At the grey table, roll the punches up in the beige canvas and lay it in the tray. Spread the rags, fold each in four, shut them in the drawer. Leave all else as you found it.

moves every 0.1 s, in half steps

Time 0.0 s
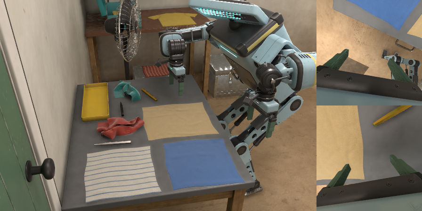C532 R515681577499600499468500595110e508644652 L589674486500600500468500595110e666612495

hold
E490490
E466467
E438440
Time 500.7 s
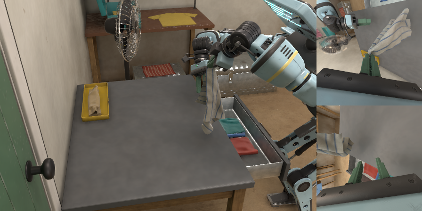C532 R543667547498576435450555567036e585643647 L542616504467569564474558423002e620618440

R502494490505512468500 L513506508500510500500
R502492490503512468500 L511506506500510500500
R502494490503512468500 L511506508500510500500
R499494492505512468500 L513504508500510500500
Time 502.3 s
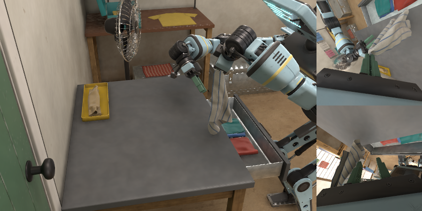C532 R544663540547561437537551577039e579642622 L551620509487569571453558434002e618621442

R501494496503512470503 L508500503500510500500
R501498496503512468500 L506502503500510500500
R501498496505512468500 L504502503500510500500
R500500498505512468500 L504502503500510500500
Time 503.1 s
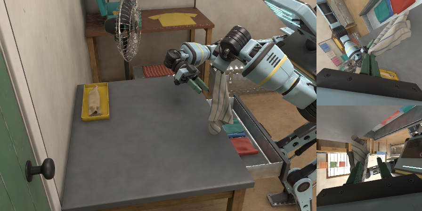C532 R544662539560540431567522571042e578647615 L553620510497569572444558441002e615622445

R500500498503512468500 L502500502500510500500e478528523
R500500500503512468500 L502502502500510500500e475534530
R500498500503512470500 L500500500500508500500e477530531
R500502500503508482500 L500504500500504498500e484524522
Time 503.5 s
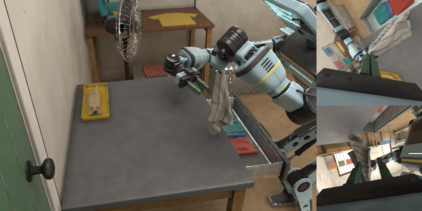C532 R544662539561526426577501564042e579651615 L553620511502569572440558446002e610629451

R500498500501502494500
hold
hold
hold
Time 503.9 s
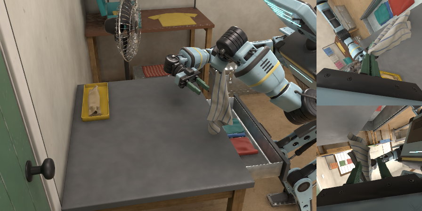C532 R544662539562526426577500564042e579651615 L553620511502569572440558446002e609630452

hold
hold
hold
hold
hold
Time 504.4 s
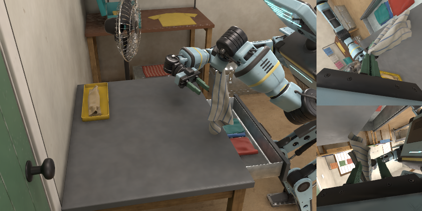C532 R544662539562526426577500564042e579651615 L553620511502569572440558446002e609630452

hold
hold
hold
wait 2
R510502489
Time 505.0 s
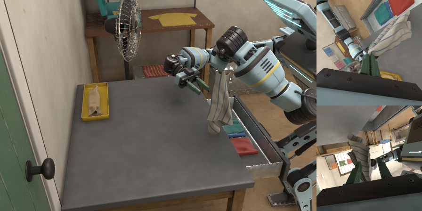C532 R544662539562526426577500564042e579651615 L553620511502569572440558446002e609630452

R518506479500502500496
R522506475
R522506475500502500497
R520506475
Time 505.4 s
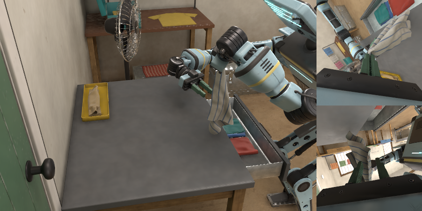C532 R548663534561526425578500563035e579653618 L553620511502569572440558446002e609630452

R520506477500502500500
R520506477
R518508477500502500497
R518508477
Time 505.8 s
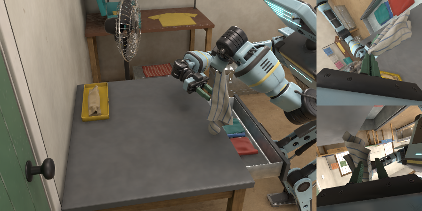C532 R553664529560526424579500562032e580655619 L553620511502569572440558446002e609630452

R516508476
R516508476500502500500e500500500
R516506478
R510502488
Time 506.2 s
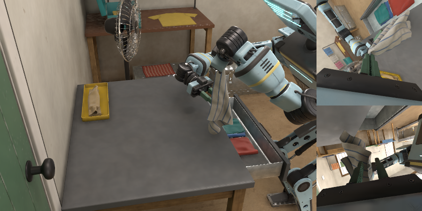C532 R556666524559526423579500561032e580656619 L553620511502569572440558446002e609630452

hold
hold
hold
R500500500500500500493
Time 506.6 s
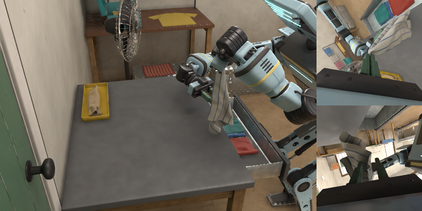C532 R557666523559526423579500561031e580656619 L553620511502569572440558446002e609630452

hold
R500500500500500500493
hold
R500500500500500500493
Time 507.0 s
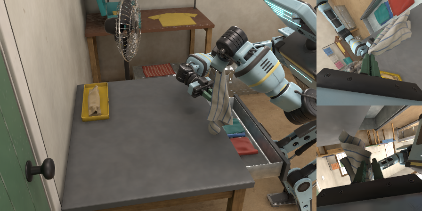C532 R557666523559526423579500561012e580656619 L553620511502569572440558446002e609630452

hold
R500500500500500500496
hold
R500500500500500500497
